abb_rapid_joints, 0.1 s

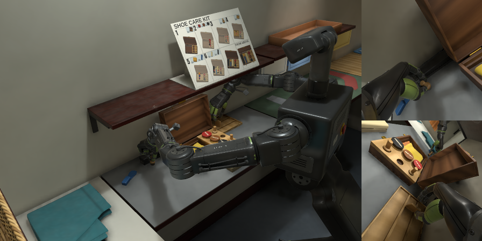R joints 67 48 -67 67 108 -64 -73, 583 -272 65, 18 2 -98, 21 98 5, 28, tips 15 25 125, 23 69 125, 6 69 125, -10 41 66, -21 39 59. L joints 77 38 -88 76 61 -47 34, 643 198 56, 3 -1 -100, -97 23 -3, 3, tips 15 -37 124, 24 -59 125, 6 -51 124, -10 -42 56, -22 -41 51. Torso joints 392. Base. Camera -245 1056 913, 56 -68 -48, -79 -60 -6
T_ROB_R: MoveAbsJ [66.6,48.1,-66.8,67.2,107.7,-63.6,-73.2], vmax, fine, tool0;
T_ROB_R: g_MoveTo 28.4;
T_ROB_R: Set_thumb [14.9,25.2,124.6];
T_ROB_R: Set_index [23.5,68.6,125.1];
T_ROB_R: Set_middle [6.0,68.8,125.2];
T_ROB_R: Set_ring [-9.9,40.5,66.0];
T_ROB_R: Set_little [-21.5,39.0,59.5];
T_ROB_L: MoveAbsJ [77.5,38.5,-88.2,76.0,60.8,-47.3,34.3], vmax, fine, tool0;
T_ROB_L: g_MoveTo 3.0;
T_ROB_L: Set_thumb [14.9,-37.4,123.6];
T_ROB_L: Set_index [24.4,-59.4,125.5];
T_ROB_L: Set_middle [6.3,-51.4,124.0];
T_ROB_L: Set_ring [-9.7,-41.9,56.5];
T_ROB_L: Set_little [-21.8,-41.3,51.4];
Set_torso [392.2];
Set_base [0.0,0.0,0.0];

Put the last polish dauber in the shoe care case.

T_ROB_R: Set_thumb [15.0,24.9,124.5];
T_ROB_R: Set_index [23.5,68.6,125.0];
T_ROB_R: Set_middle [5.9,69.0,125.3];
T_ROB_R: Set_ring [-9.9,40.8,66.2];
T_ROB_R: Set_little [-21.3,38.9,59.5];
T_ROB_L: MoveAbsJ [78.2,42.0,-89.0,83.9,55.9,-46.2,40.0], vmax, fine, tool0;
T_ROB_L: g_MoveTo 0.0;
T_ROB_L: Set_thumb [15.5,-46.1,120.6];
T_ROB_L: Set_index [22.6,-50.2,122.4];
T_ROB_L: Set_middle [6.5,-51.0,123.9];
T_ROB_L: Set_ring [-9.8,-41.9,56.2];
T_ROB_L: Set_little [-21.4,-41.3,51.5];
